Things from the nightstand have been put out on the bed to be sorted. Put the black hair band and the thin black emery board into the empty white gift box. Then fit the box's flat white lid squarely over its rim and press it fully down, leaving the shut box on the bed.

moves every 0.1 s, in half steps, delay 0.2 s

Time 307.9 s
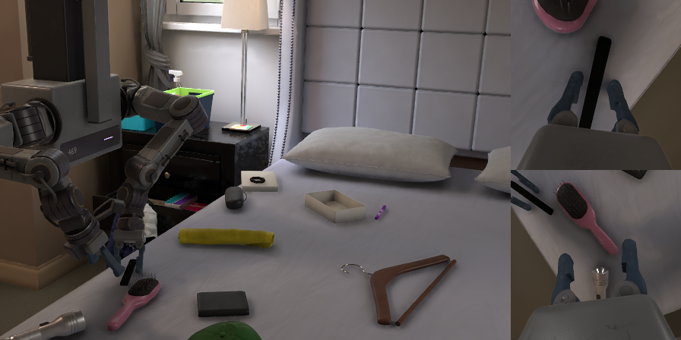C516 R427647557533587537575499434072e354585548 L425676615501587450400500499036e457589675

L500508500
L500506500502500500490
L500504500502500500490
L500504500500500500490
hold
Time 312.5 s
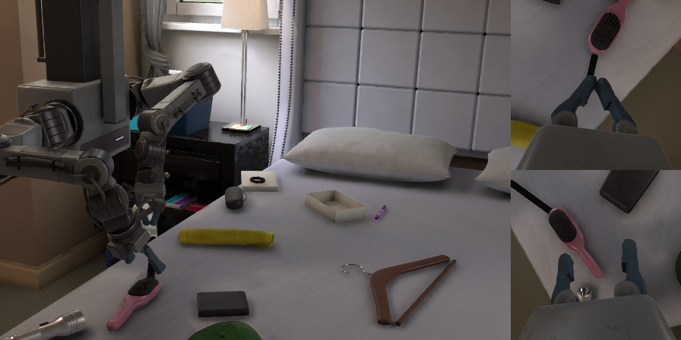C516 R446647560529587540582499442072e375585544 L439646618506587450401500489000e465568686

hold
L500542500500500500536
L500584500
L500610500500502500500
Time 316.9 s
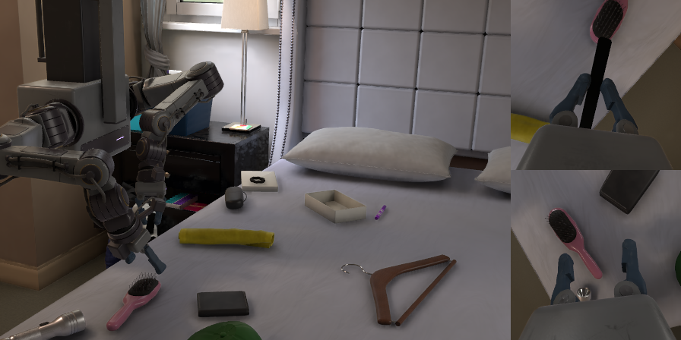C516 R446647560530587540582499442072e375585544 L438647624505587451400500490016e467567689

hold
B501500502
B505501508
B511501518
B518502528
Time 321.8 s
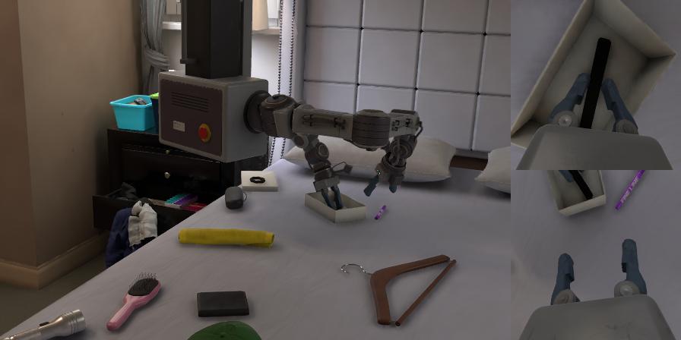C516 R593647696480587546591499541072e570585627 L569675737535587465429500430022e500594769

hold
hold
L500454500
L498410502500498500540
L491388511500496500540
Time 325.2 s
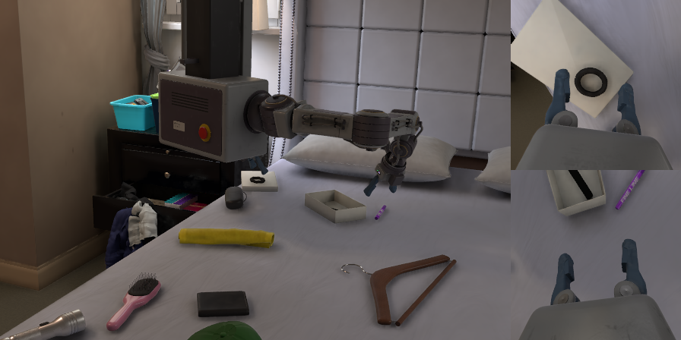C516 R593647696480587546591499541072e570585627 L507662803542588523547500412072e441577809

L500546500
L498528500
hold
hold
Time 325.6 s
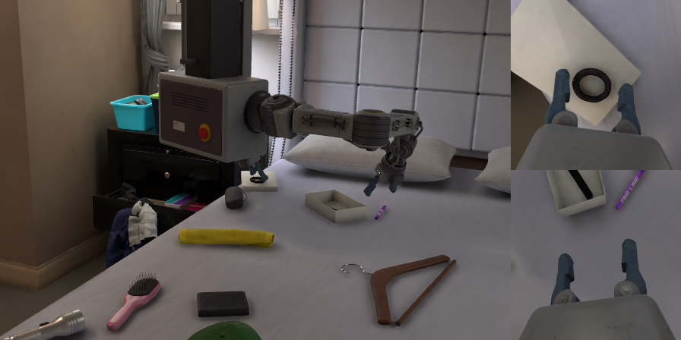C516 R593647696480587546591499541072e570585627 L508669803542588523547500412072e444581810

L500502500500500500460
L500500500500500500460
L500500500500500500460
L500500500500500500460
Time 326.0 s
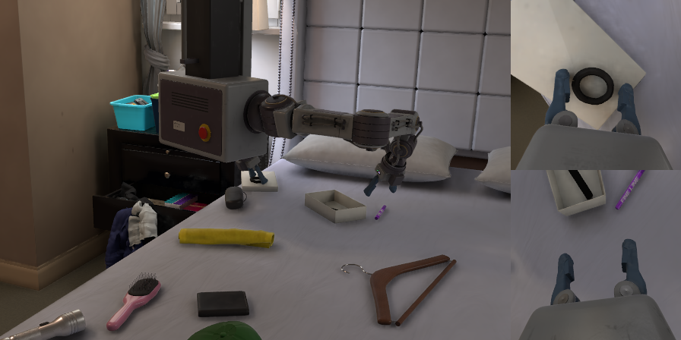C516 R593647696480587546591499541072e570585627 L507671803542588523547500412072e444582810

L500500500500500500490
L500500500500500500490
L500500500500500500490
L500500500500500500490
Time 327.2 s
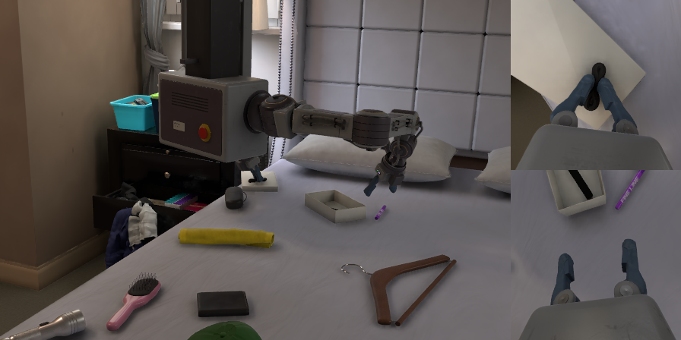C516 R593647696480587546591499541072e570585627 L508671803542588523547500412004e444582810

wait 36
L502456498
L504414496
L518396484500504500500
L534410465500510500500
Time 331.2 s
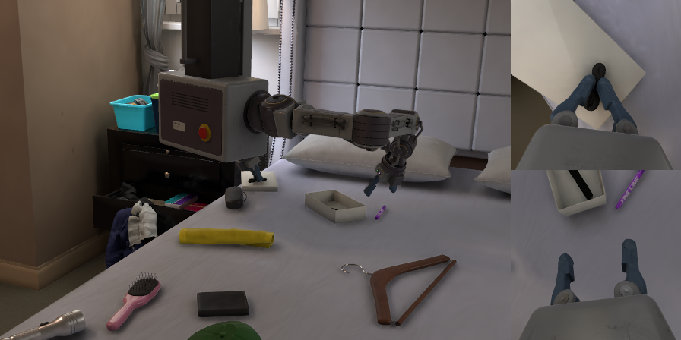C516 R593647696480587546591499541072e570585627 L508670803542588523547500412003e444581810

L559442440500520500500e556466488
L579470418500528500500e584480485
L592492405500532500500e609494477
L599502398500534500500e616500470
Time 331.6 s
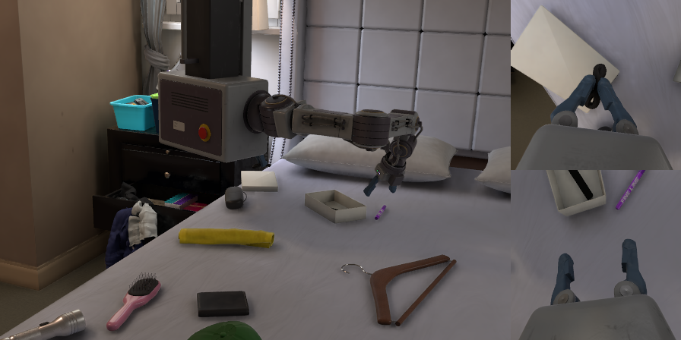C516 R592647696480587546591499541072e570585627 L512655798544588521543500410003e445572808

L601506394500536500500
L600508392500536500500
L600508392500536500500
L600506392500536500500
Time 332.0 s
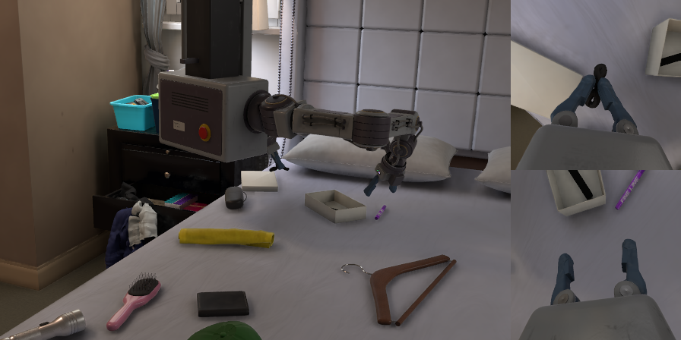C516 R593647696480587546591499541072e570585627 L528654783546588512525500403003e463571804

L602506392498536498500
L600506392498536498500
L600508392498536498500
L599506394500536500500
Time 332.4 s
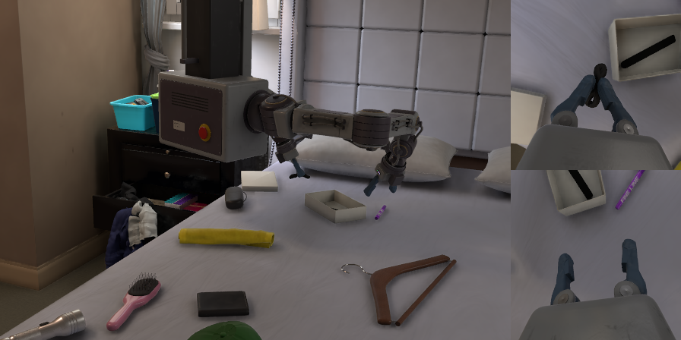C516 R593647696480587546591499541072e570585627 L544656765548588503505501400003e480573794

L592506403500532500500
L583504414500528498500
L563504434500522498500
L543502456500516498500
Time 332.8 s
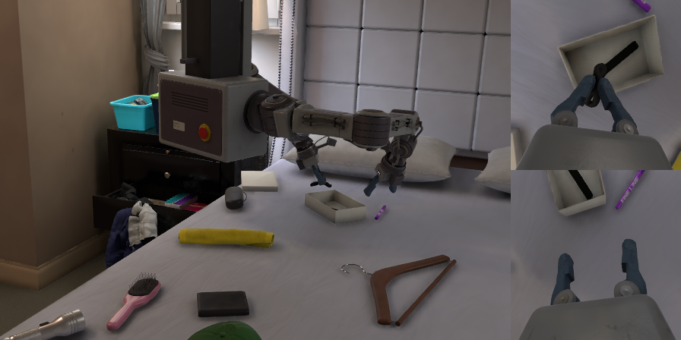C516 R593647696480587546591499541072e570585627 L560657748547588493485500401003e493577780

L523500476
hold
hold
L502500500
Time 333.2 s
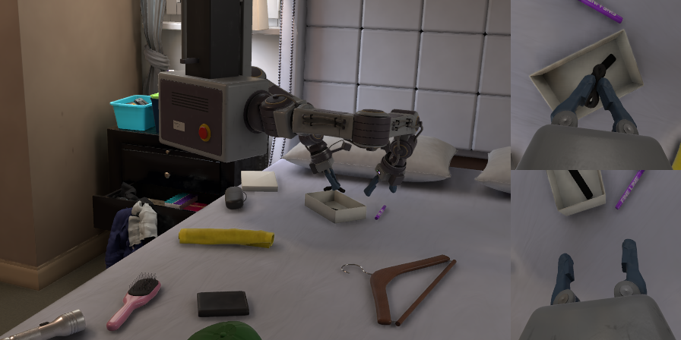C516 R593647696480587546591499541072e570585627 L568658738546588488475500403003e499580771

hold
hold
L500526502
L500552502
L500574502
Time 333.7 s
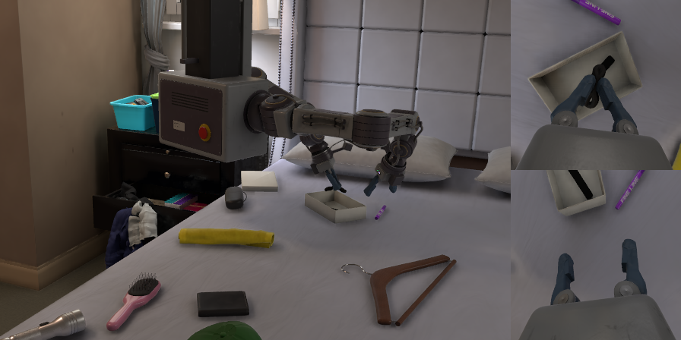C516 R593647696480587546591499541072e570585627 L569658738547588488475500403003e499580771

L500578504
L500564502
L500546502500500500540
L500526502500500500540
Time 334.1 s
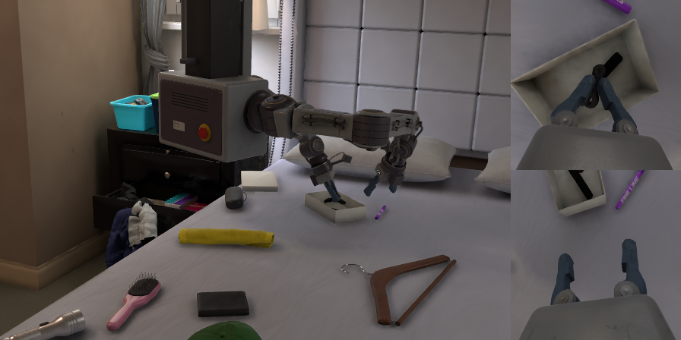C516 R593647696480587546591499541072e570585627 L569669738546588488475500403003e500587770

L500512500500500500540
L500504500500500498540
L500502500500500500540
L500500500500500500540
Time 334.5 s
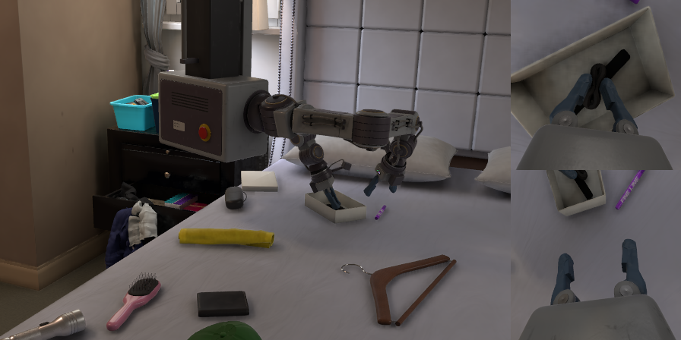C516 R593647696480587546591499541072e570585627 L569673739546588488475500403017e500591769

L500500500500500500540
L500500500500500500533
hold
hold
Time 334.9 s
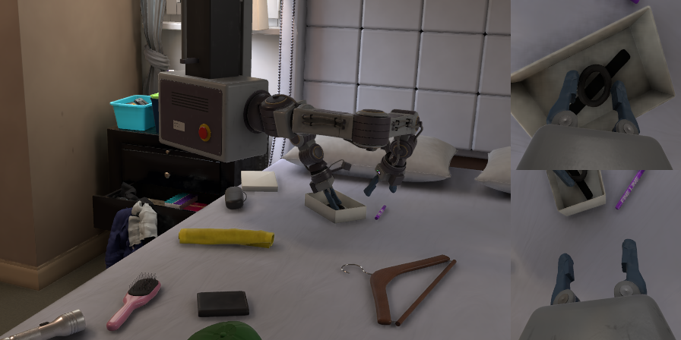C516 R593647696480587546591499541072e570585627 L569674738547588488475500403052e500591769

hold
hold
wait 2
L500454500
R495500506500500500488 L498412502500500500488
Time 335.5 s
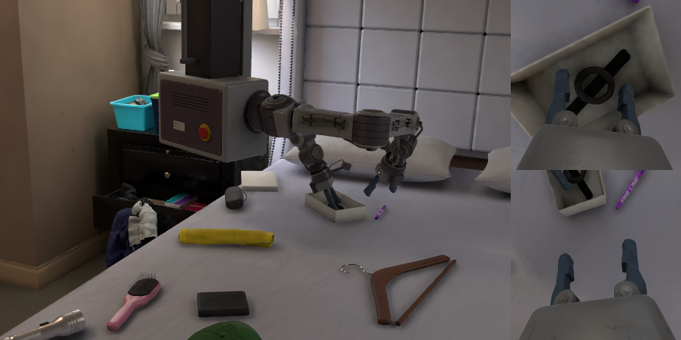C516 R593647696480587546591499541072e570585627 L569674739547588488475500403072e500591769

R472504537500496500500 L488390515500502500500
R446508573500492500500 L474402534500504500500
R423510601498488500500 L454432560500508500500
R414512614500486500500 L435460584500512500500
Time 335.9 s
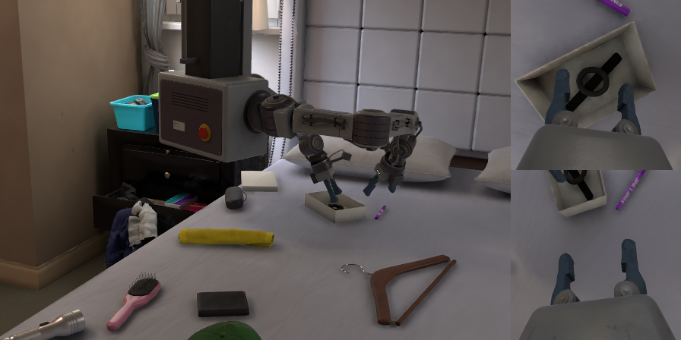C516 R592647697480587546591499542068e571585627 L568663739547588488475500403072e499584771

R409512617500486500500 L423484599500516502500
R409512617500486500500 L414496608500516502500
R410510615500486500500 L412500612500518502500
R410510615500486500500e528496619 L410502613500518502500
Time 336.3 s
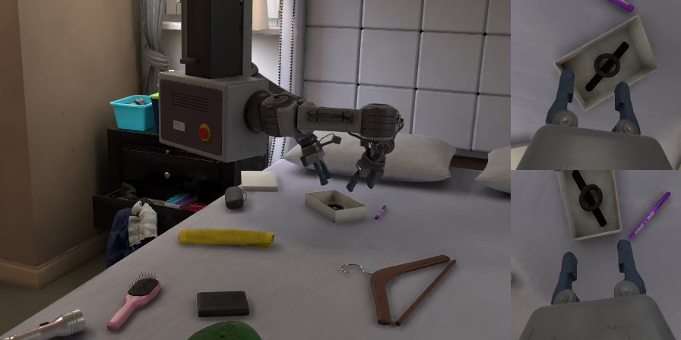C516 R579649715477587543588499548060e577583638 L560655750546587486469500405060e490575784

R411510618500486500500e521506625 L410504613500518502500
R411512618500486500500e510506634 L408504611500516500500
R409512617500486500500e500504637 L408504611500516500500
R409512617500486500500e485506641 L410504611500516500500
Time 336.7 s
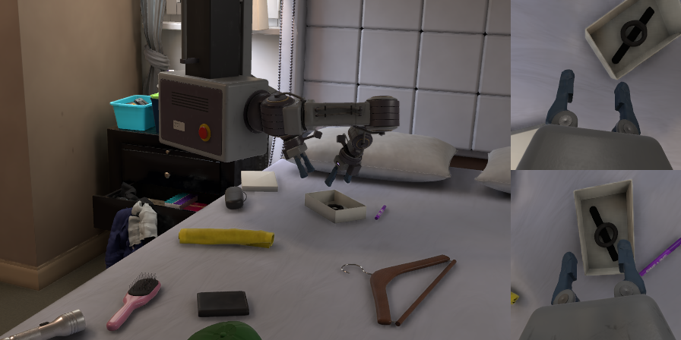C516 R565651733474588541584500555060e582582657 L546655769544588481460500408060e475573798

R409510617500486500500 L410504611500518502500
R411510618500488500500 L412504612500518502500
R411512618500488500500 L410504611500518502500
R409512617500488500500 L412504614500516500500
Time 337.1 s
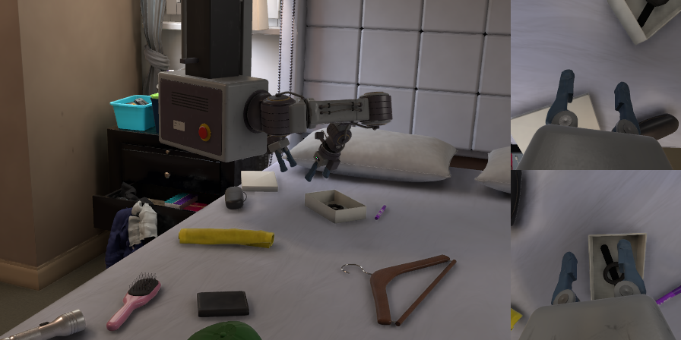C516 R551653753471588538579500561060e581582679 L531655787542588478452501412060e459571805

R409512617500486498500 L412504612500516500500
R412512614500486498500 L412504612500516500500
R419522606500486498500 L412504612500516502500
R428532595502488500500 L412506610500516502500
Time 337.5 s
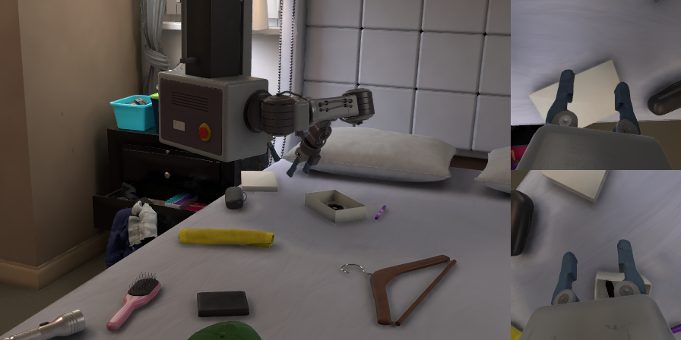C516 R536655772468588535574501567060e572584701 L516656806539588473443500418060e447571808

R444546573502492500500 L419516602500516502500
R460556552502494500500 L428528589502514500500
R477550532 L447546567502510500500
R488538519 L463556546502508500500
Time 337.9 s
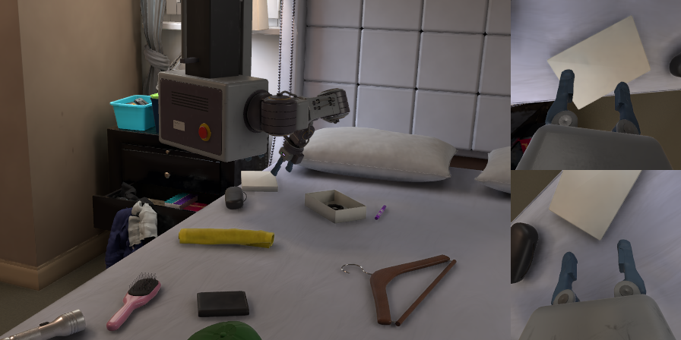C516 R524660788466588532569501572060e557588717 L502657824536588469436500423060e442572808

R495522510 L477552528
L486540517
R500504502
L498510504
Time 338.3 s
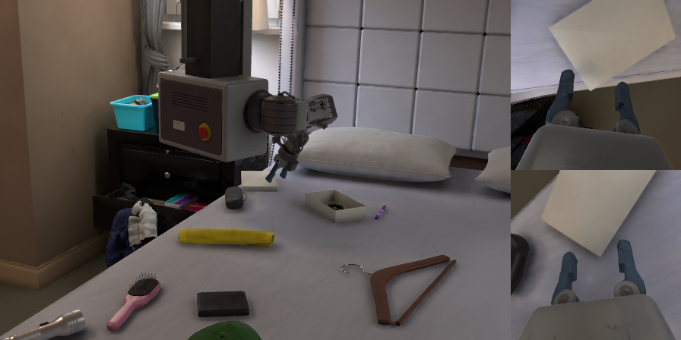C516 R521667792465588532568500573060e550593721 L495664833535588468432500427060e445579809

hold
hold
hold
R500516500 L500516500
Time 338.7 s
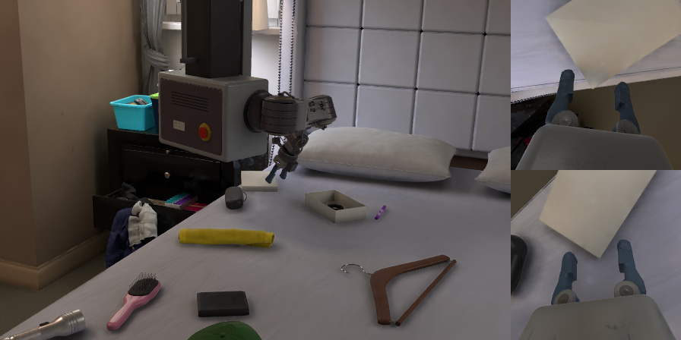C516 R521667792465588532568500573060e550593721 L494667835535588468432500427060e445581810

R500532500 L498532502
R500546500 L498546502
R500548500 L498550500
R500536500 L500536500
L500520500
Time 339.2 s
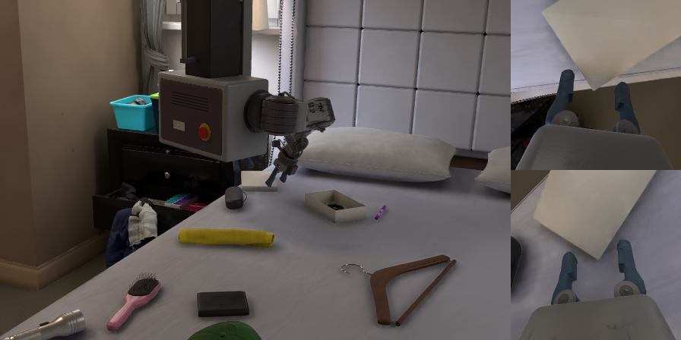C516 R521671792465588532568500573060e548595722 L494671835534588468432500427060e446584810

hold
R500502500500500500475 L500502500500500500475
hold
L500500500
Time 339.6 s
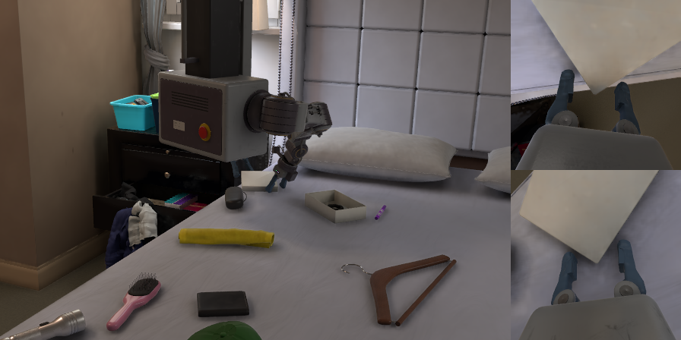C516 R521676792465588532568500573060e546598722 L494676835534588468432500427060e448588809

hold
hold
hold
hold
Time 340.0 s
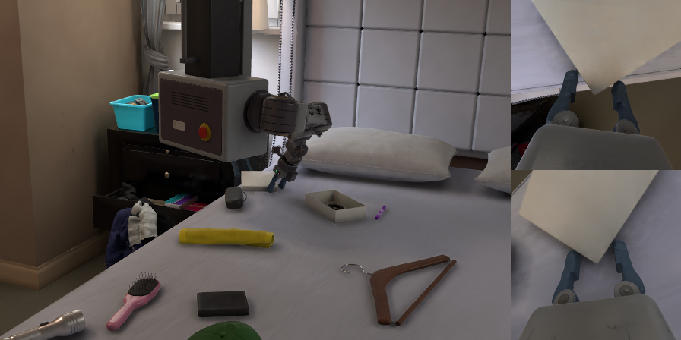C516 R521676792465588532568500573044e546598722 L494676835534588468432500427046e448588809

hold
R500500502500500500494
hold
L500500500500500500494
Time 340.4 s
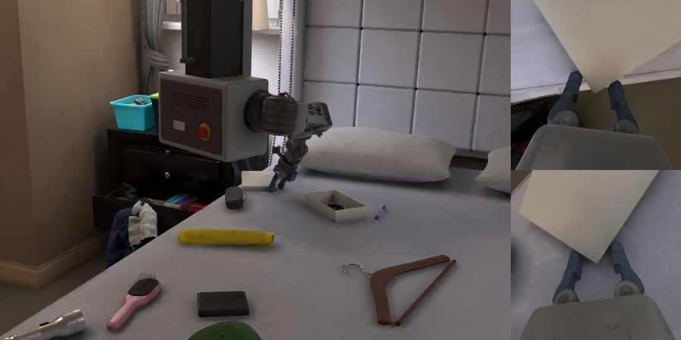C516 R521676792465588532568500573039e547598722 L494676835534588468432500427039e448588809

R498500500
hold
hold
hold
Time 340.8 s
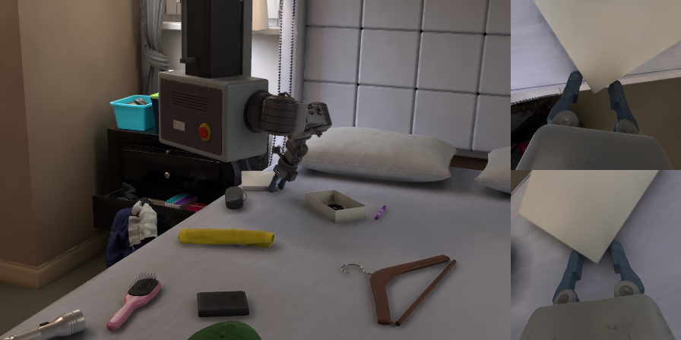C516 R521676792465588532568500573038e546598722 L493676835534588468432500427039e448588809

hold
hold
R500488502 L502488498
R500472502 L500474498
R500448502 L502448498
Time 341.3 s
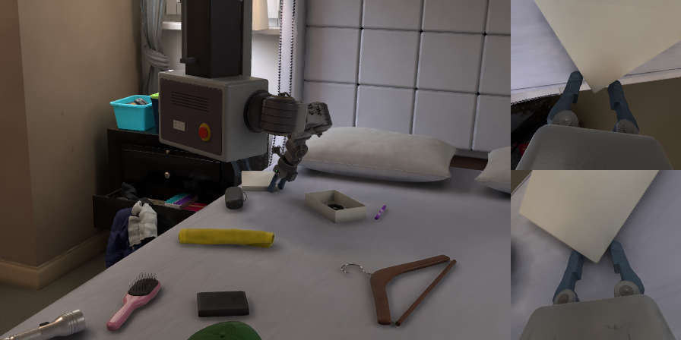C516 R521676792465588532568500573038e546598722 L493676835534588468432500427038e448588809

R500426502 L502428498
R502414498 L504414496
R507412493 L507412491
R518424482500496500500 L517424476498498500500
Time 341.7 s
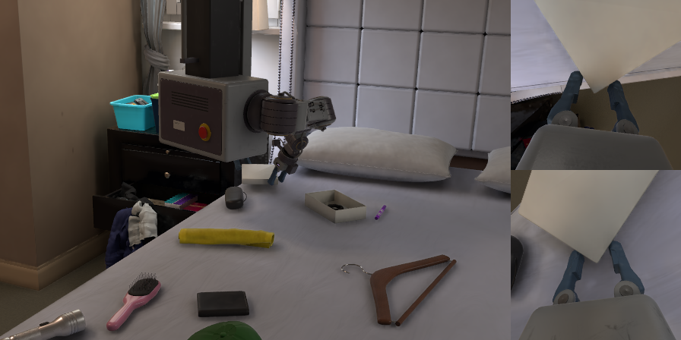C516 R521667792466588532569500573038e549594721 L494667835534589469432500427038e446582810

R532442467500492500500 L524442458498494500500
R547464453500490500500 L536466439498492500500
R561482440500488502500e564488446 L546482424498490500500
R569494433500488502500 L553494415498490500500
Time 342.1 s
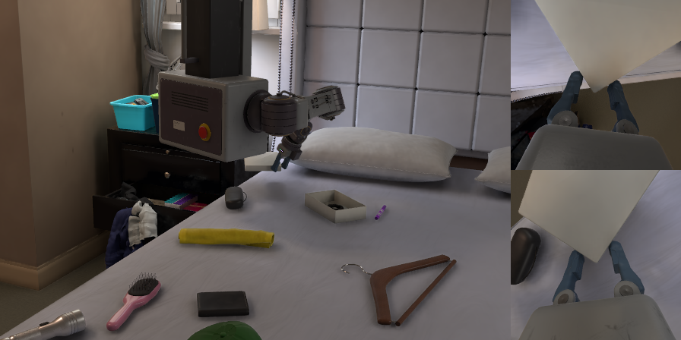C516 R524656788465588531567500575038e555585718 L496656831535589469433500425037e442573809

R574500429500488502507 L558498409498488500507
R574500429500488500500 L558500409498488498500
R574502429500488500500 L558500407498488498500
R572502429500488500500 L558500407498490498500
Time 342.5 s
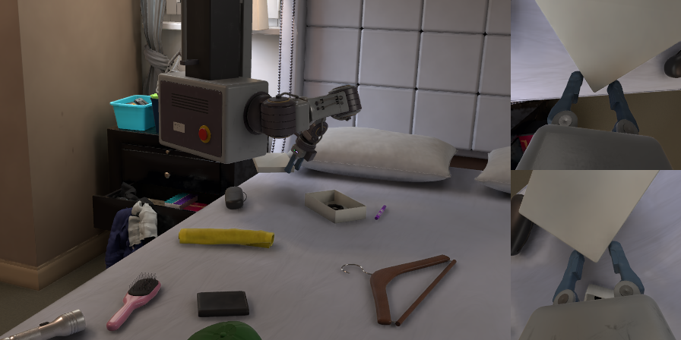C516 R536654777463588529561500579037e565583709 L504654818536589472439500421037e440570808

R572502429500488500500 L560500408498490500500
R572500429500488500500 L560500406498490500500
R572502429500488500500 L560502406498488498500
R572502429500488500500 L560500406500488498500
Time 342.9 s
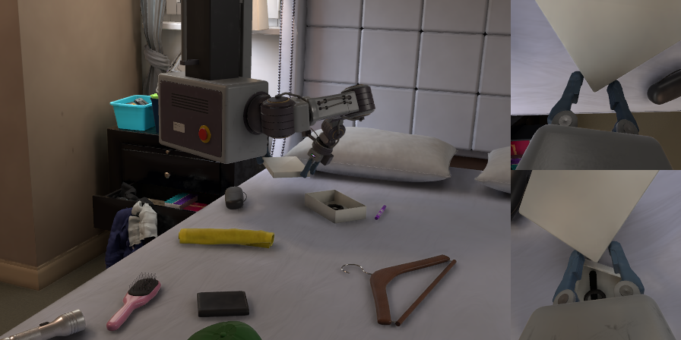C516 R548655765461588526555500583037e573581698 L513655804539589474444500417036e443570807

R572502429500488502500 L560502406498488498500
R571502431500488502500 L560500406498490498500
R571500431500488500500 L562500406498490498500
R571502431500488500500 L562500406498490498500
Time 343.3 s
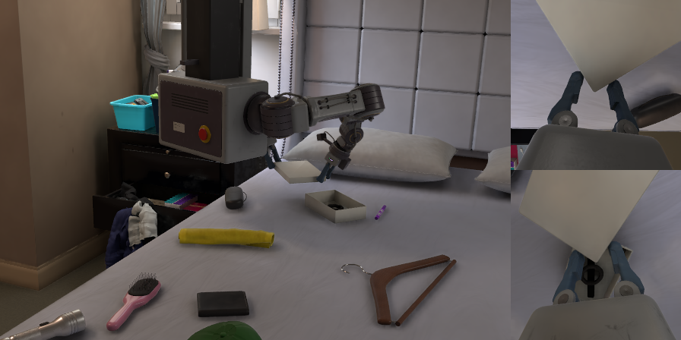C516 R560655753459588523549500587037e578579689 L522655789541589478451500413036e451569806

R571502431500488500500 L562500406498488498500
R569502431500488500500 L562500404498488500490
R569502431502488500500 L562500404498488500500
R569502431502488500500 L562500404498490498500
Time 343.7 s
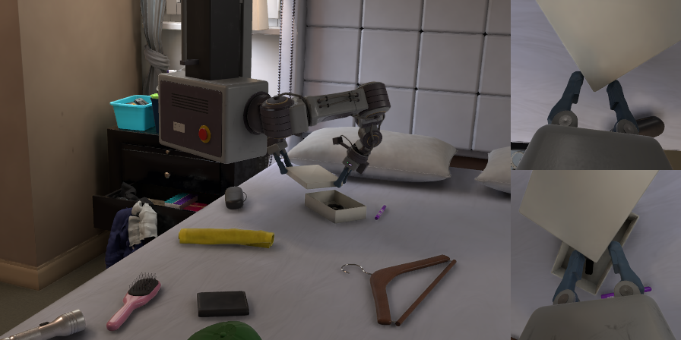C516 R572655742458588520543500590036e580577681 L532655775542589480457500410036e462570803

R567504433502488500500 L560502406498490498500
R559514440500490500500 L555510417498492498510
R547524453500492500500 L545522432498492498500
R529538471 L531536455
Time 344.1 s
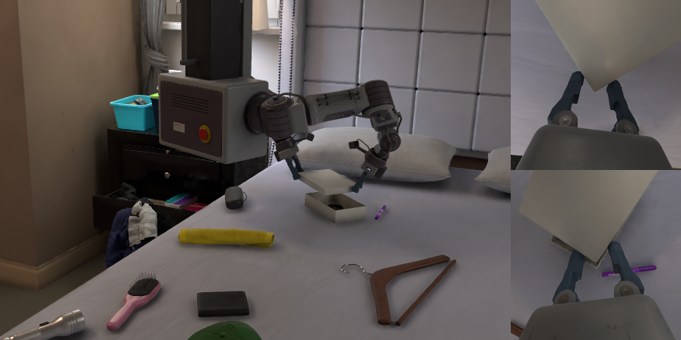C516 R583655730456588517536500593036e581575676 L541655760543589483464500407035e476570796

R513546487500498500490 L517544476
R502536496 L507536491500500498494
R498522500
hold
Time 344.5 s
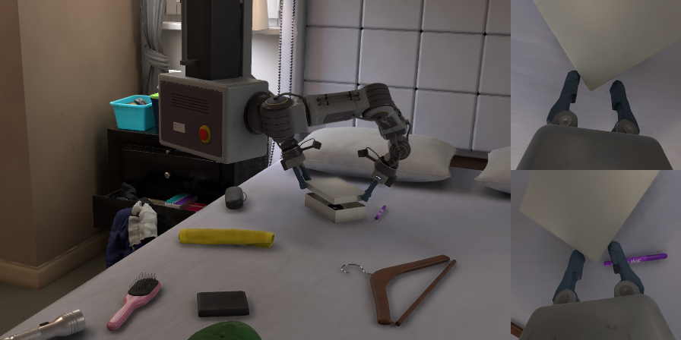C516 R588661725456588516534500594036e581578676 L545661753544589484467500406045e484575791

R498502502500500500510
hold
hold
R498500502500500500496
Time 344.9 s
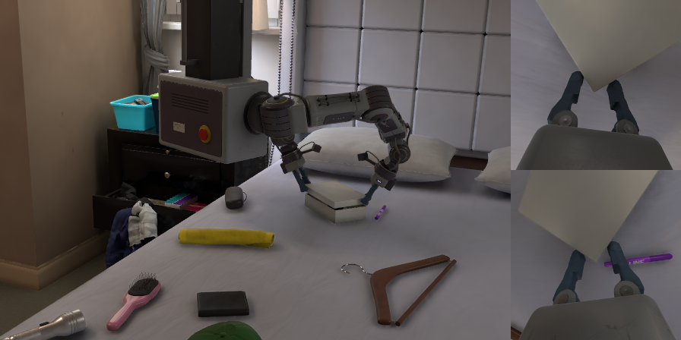C516 R588663725456588516534500594036e581579677 L545663753544589485467500406036e485576791

R498500502
hold
hold
hold
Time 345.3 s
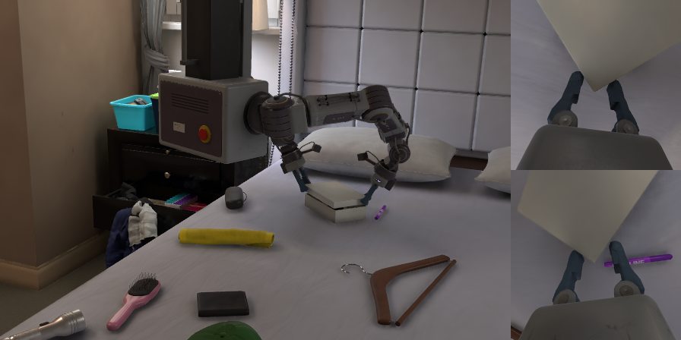C516 R588663724456589515533500594036e581579677 L545663754544588485467500406036e484577791

R499506506502498500500 L505506494
R499508506 L505508494498498500500
R499508506
hold
hold
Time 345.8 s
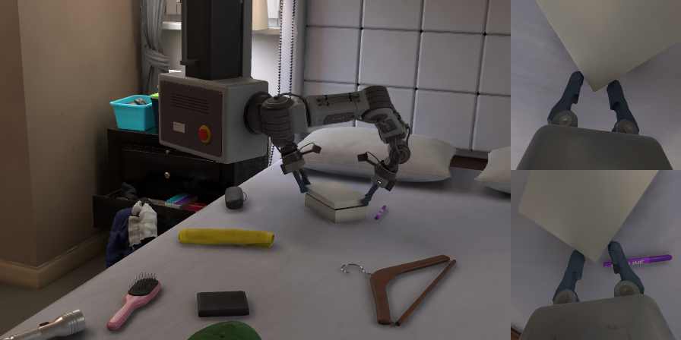C516 R589664725456589515532500595036e581579677 L545664753544589485467500405036e485577791

hold
R500500500500500500500 L500500500500500500500
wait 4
R498502500 L502502498
R498506500 L504506498
R496510500 L504510496
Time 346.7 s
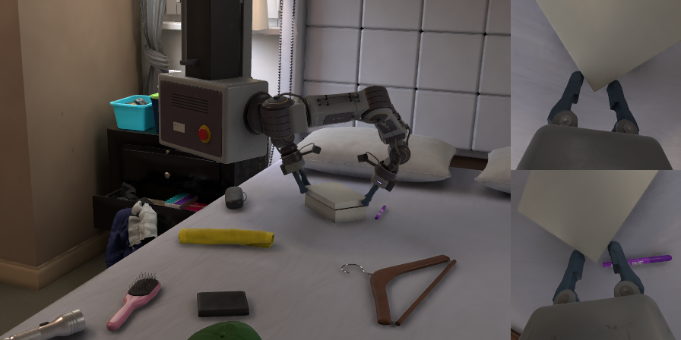C516 R589664725456589515532500595036e581580678 L545664753544589485468500405036e485577791

R498514500 L502514498
R498518502 L502516498
R498520502 L502518498
R498520502 L502518498
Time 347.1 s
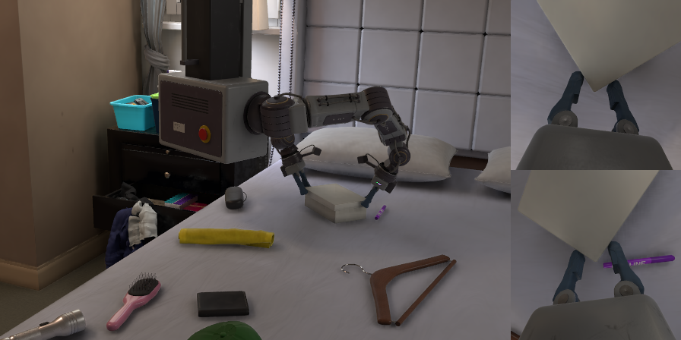C516 R589665725456589515532500595035e581580678 L545666753544589485468500405036e485578790

R496518502 L502518496
L502514496
R496508502
hold
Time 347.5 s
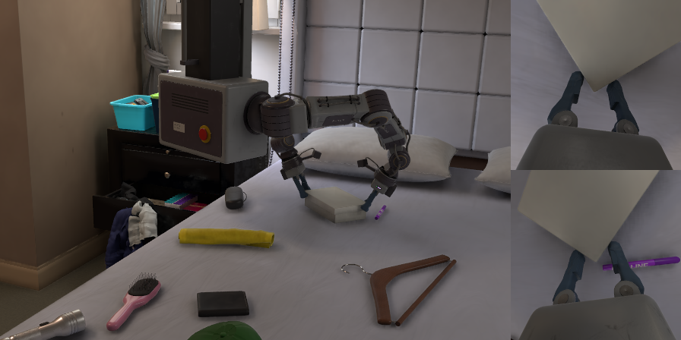C516 R589668725456589515532500595035e581582679 L545669753544589485468500405035e486580790

R498502502
hold
hold
R498502502500500500525 L502500498500500500525
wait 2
